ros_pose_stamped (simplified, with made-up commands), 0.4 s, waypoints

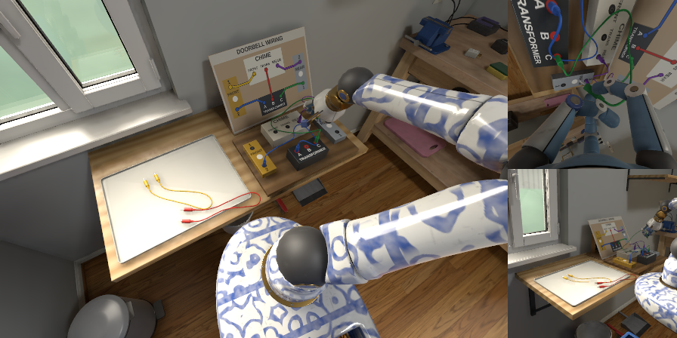R 443 -260 1029, 53 -16 -83, 81 -18 55, 17, tips 0 28 101, 10 2 137, -11 2 137. Base. Camera 6 126 1538, 51 -19 -84, -35 -94 0
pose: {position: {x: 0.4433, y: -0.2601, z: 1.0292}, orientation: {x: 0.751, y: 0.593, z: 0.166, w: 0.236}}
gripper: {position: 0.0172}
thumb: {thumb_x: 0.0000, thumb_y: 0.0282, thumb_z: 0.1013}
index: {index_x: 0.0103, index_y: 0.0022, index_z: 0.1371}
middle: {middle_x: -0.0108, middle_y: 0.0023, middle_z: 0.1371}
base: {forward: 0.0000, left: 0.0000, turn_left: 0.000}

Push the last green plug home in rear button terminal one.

pose: {position: {x: 0.4534, y: -0.3512, z: 1.0207}, orientation: {x: 0.690, y: 0.610, z: 0.251, w: 0.297}}
gripper: {position: 0.0025}
thumb: {thumb_x: 0.0000, thumb_y: 0.0283, thumb_z: 0.1012}
index: {index_x: -0.0024, index_y: 0.0009, index_z: 0.1297}
middle: {middle_x: 0.0015, middle_y: 0.0004, middle_z: 0.1306}
base: {forward: -0.0001, left: 0.0000, turn_left: 0.000}
